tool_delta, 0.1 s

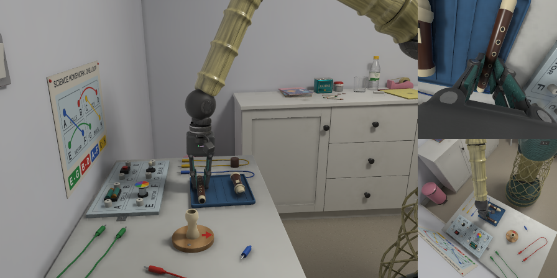R -39 437 967, -4 100 -2, -100 -4 -7, 21. Camera 465, -1 30 95, 100 3 0

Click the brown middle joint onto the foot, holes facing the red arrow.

R500500497500500500494
